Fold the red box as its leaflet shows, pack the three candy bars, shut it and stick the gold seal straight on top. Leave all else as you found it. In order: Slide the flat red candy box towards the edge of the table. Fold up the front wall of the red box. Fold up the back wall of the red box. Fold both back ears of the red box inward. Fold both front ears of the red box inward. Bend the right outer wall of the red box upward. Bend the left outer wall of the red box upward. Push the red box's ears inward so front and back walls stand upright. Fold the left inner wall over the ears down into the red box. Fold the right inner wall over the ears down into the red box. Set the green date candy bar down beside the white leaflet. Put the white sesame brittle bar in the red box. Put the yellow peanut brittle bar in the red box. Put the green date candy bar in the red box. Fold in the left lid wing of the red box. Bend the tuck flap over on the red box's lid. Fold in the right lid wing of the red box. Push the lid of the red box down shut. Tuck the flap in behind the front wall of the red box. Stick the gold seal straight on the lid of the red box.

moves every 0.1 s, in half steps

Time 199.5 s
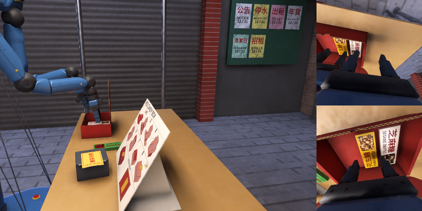C515 R409606579517598503481500598060e338543526 L386594608533594506481500598061e287552606

R498430482
R494442463
R492456438500498500500
R492472416500496500500
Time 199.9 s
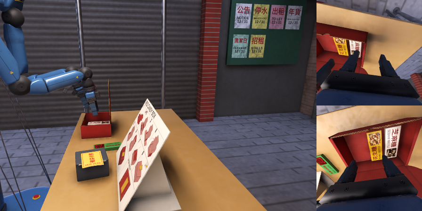C515 R408594569517598504480500598073e335545521 L386594608533594506481500598061e287552606

R499490402500496500500
R511502394498496501500
R525510394498496501500
R537516398500496500500
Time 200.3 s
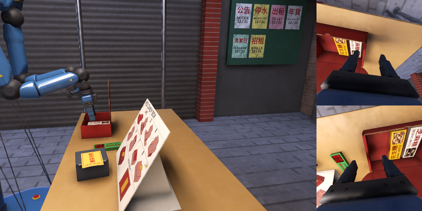C515 R411595546517598505476500597073e330548511 L386594608533594506481500598061e287552606

R550520406500496500500
R558526410498496501500
R567530417499496498500
R570532421499496498500
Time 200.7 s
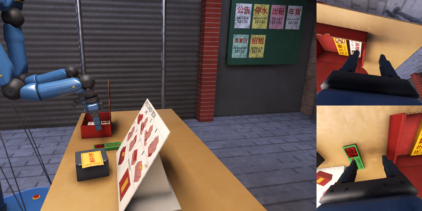C515 R425601526517598505473499596073e336547507 L386594608533594506481500598061e287552606

R564530430
R556524443499498498500
R541516460
R527510475
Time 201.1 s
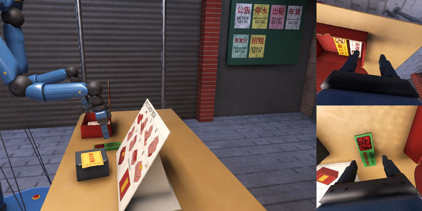C515 R436606515517598505472500596073e346543504 L386594608533594506481500598061e287552606

R512504489
R503500498500500500500
hold
hold
R498510501
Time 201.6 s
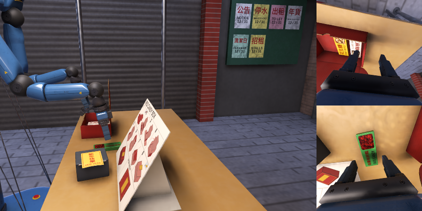C515 R437606514517598505472500596073e347543504 L386594608533594506481500598061e287552606

R498522501
R498536501
R500546500
R500550500
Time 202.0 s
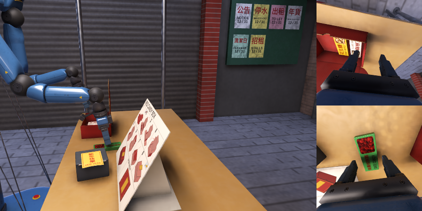C515 R436614514516598505472500596073e348542504 L386594608533594506481500598061e287552606

R500544500
R500530500
R500518500
hold
